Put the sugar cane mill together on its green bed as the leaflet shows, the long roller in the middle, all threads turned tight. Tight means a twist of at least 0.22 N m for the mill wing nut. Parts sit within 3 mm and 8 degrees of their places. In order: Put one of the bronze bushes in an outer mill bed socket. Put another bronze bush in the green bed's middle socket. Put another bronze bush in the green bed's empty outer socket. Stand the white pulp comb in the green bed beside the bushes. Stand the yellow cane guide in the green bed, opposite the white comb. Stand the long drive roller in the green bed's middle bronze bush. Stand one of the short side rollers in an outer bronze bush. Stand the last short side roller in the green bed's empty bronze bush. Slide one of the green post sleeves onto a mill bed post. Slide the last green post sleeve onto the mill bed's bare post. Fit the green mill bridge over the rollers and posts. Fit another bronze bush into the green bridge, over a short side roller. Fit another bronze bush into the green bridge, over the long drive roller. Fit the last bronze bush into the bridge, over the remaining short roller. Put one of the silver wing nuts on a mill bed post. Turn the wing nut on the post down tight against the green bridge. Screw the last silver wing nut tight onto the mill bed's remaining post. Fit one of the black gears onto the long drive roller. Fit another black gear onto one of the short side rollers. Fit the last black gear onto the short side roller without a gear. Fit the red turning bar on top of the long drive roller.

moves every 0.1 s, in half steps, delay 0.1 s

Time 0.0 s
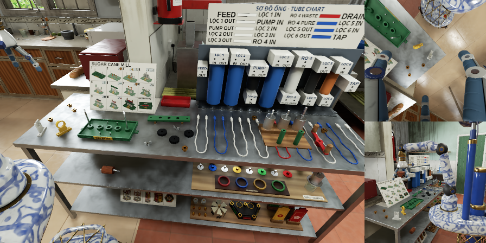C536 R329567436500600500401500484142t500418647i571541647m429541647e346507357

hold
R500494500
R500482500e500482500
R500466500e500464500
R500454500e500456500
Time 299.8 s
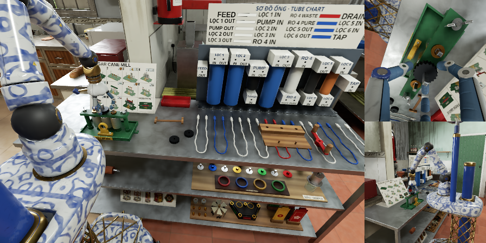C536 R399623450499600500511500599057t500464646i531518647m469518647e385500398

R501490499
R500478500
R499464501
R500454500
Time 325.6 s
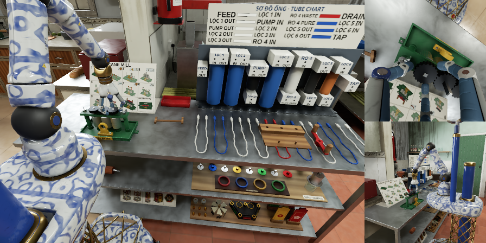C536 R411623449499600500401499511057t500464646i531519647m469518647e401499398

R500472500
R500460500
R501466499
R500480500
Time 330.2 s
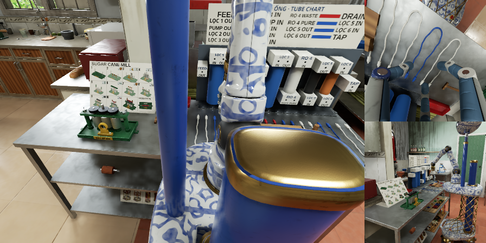C536 R549613435499600500401499510057t500464646i531519647m468518647e538495378

R569476493
R598480490500502500500
R617490487
R629496487
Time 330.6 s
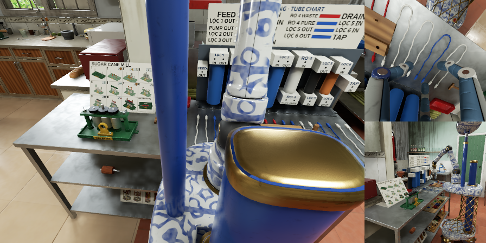C536 R566608434498600500401498511057t500464646i531519647m468518647e542495375

R633500485500502497500
R636500485
R633500485500504497500
R633500485
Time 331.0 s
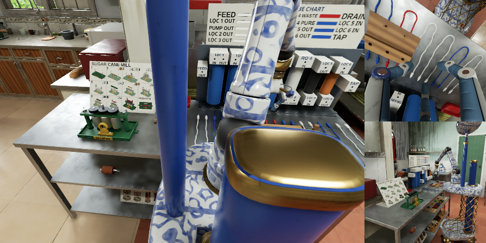C536 R595608431498600500401498512057t500464646i531518647m468518647e552498379

R633502485500502497500
R633504485500502497500e562540528
R633510488
R630518488500502497500
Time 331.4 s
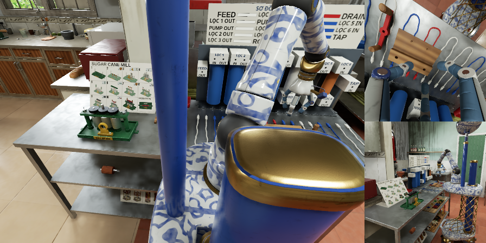C536 R624609428499600500401499514057t500464646i531519647m468518647e566506385

R629530487501504496500
R624542488
R616560491501502499500
R603578492501502499500
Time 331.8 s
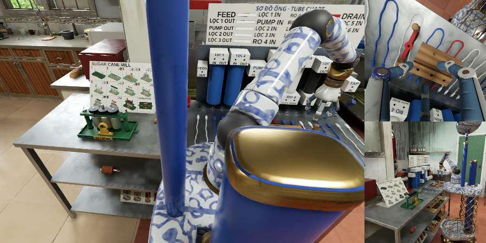C536 R652616426499600500401499516057t500464646i531519647m468518647e584520389

R576590494
R549594498501502496500
R525580503m501500500
R510560504
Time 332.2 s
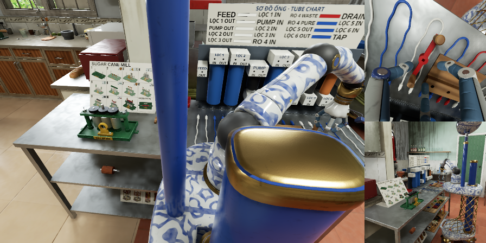C536 R667635424499600500401499517057t500464646i531519647m468518647e599541390

R501536504
R499516501
hold
R500502500
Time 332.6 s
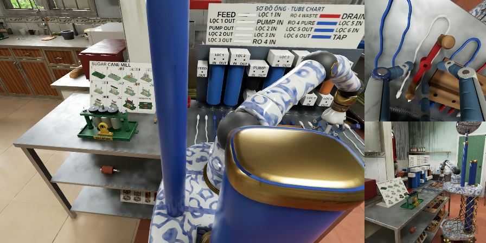C536 R668642425500600501402500517057t500464646i531519647m469518647e601547391

hold
hold
R499498501
hold
hold
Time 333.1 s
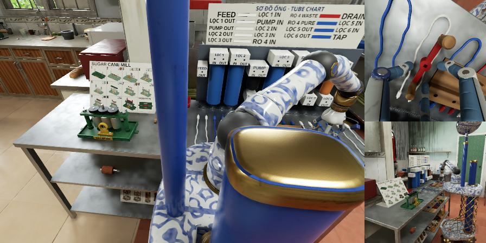C536 R668642425501600501402501517056t500464646i531519647m469518647e601547391

hold
R500508500
R499518501501500501500
R497536503e503524508
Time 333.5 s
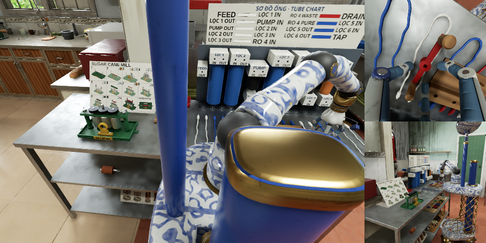C536 R668643425500600501402500517056t500464646i531519647m469518647e601547391

R497548503501500501500
R499540501
R500524500500502500500
hold
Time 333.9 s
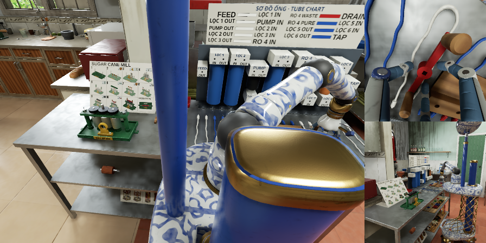C536 R668652425499600501402499518056t500464646i531519647m469518647e602553392

R499502501500500500500
hold
Rt500502500i497498500m502499500
Rt500504500i495497500m504498500
Rt500504500m504498500
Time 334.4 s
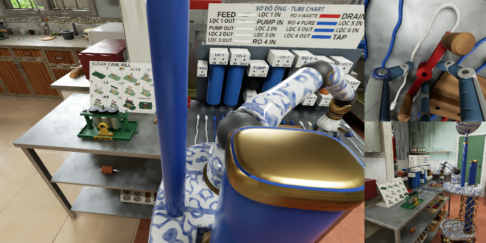C536 R667652426499600501402499518054t500465646i530518647m470517647e602554392

Rt500504500i495497500m504498500
Rt500504500i495497500m504497500
Rt500504500i495497500m504497500
Rt500504500i495497500m504497500
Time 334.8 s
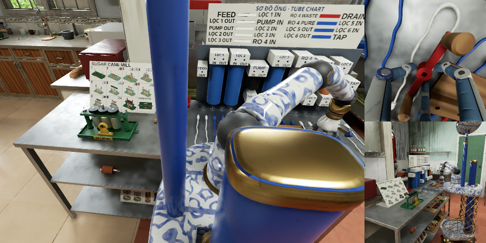C536 R667652426499600501402499518042t500470646i524514647m475515647e602554392

Rt500504500i495497500m504498500
Rt500504500i495497500m504498500
Rt500504500i495497500m504498500
Rt500499500i500499499m504498500
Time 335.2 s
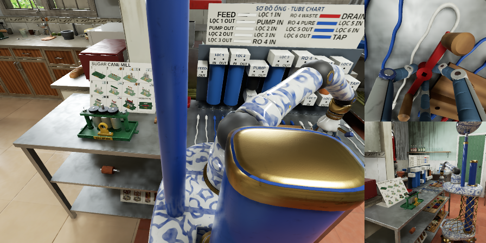C536 R667652426499600501402499518033t500474646i519512647m479512647e602554392

Rm504497500
Rm505497500
Rt500503499i496497498m503498498
Rt500508497i490494496m508495495
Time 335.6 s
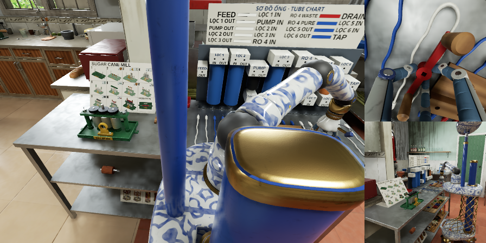C536 R667652426499600501402499518031t500473646i520511646m483511647e602554393

Rt500513496i484491493m513492492
Rt500514495i484490492m514491492
R500494500
R500488500
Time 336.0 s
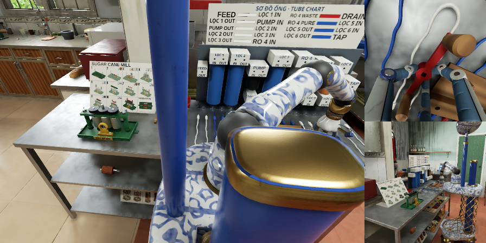C536 R667653426499600501402499518026t500475646i517511646m485510645e602554392

R500472500
R500458500t500511496i488491494m510493495
R499450499t500512495i487490493m512492494
R499452499t500514494i485489491m514491492
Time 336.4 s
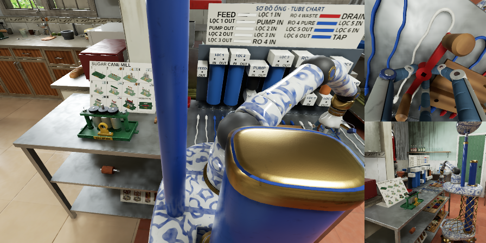C536 R667646426499600501402499518026t500475646i517511646m485509645e602550392

R500466500t500515493i483488490m515490491
R501480501
R501492499t500515494m514490492
hold
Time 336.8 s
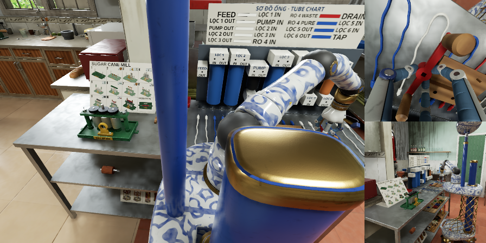C536 R667640426499600501402499518026t500475646i517510646m485509645e601546391

hold
R499498501
hold
B502509500
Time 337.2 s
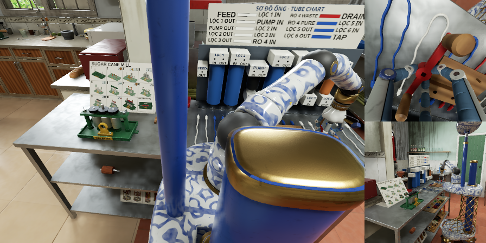C536 R667640425499600501402499518026t500475646i516510646m485509645e601546391

B506523500
B510537499
B513545499
B513546499
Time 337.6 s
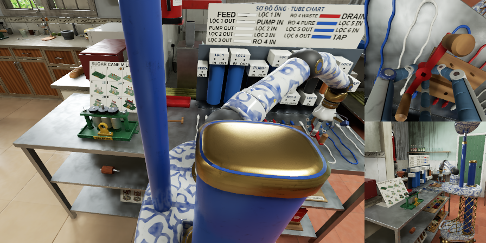C536 R656640430499600501402499518026t500475646i516510646m485509645e592546395

B511541500
B508530500
Rt500516493i484487490m514491492 B504514500
hold
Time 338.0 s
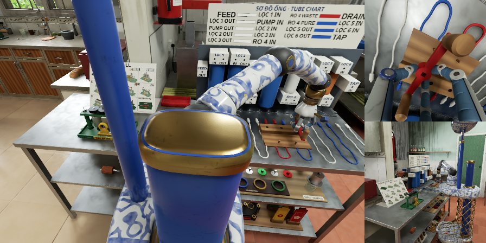C536 R641640435500600501402499518026t500475646i516510646m485509645e575546401

hold
hold
hold
hold
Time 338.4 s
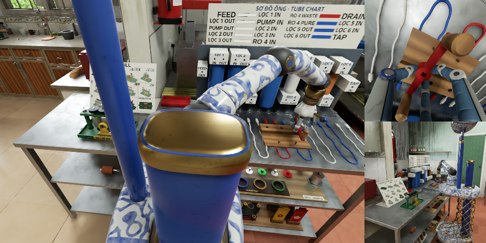C536 R641640435499600501402499518026t500475646i517510646m485509645e574546401

R500494500m513491493
R497488500
R497470500500498500500
R492450500500494500500
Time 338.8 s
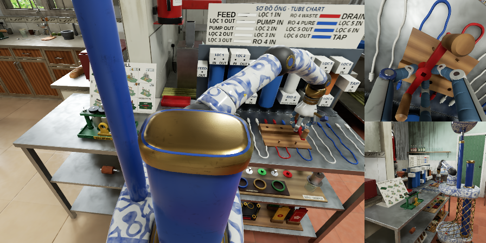C536 R641639435499600501402499518026t500475646i517510646m485509645e574545401

R476428502500492500500
R455414503500488500500
R428410505500484500500
R405416508500482500500
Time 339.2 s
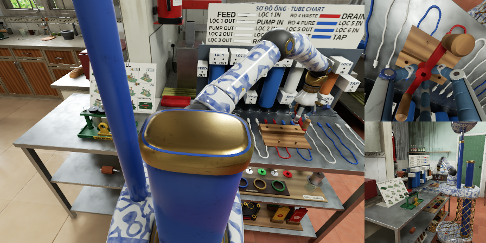C536 R634623436500600502401500510026t500475646i517510646m485509645e569533400

R388430508499482501500
R378446509499480501500
R374458510499478501500
R371466511499476501500e418440478
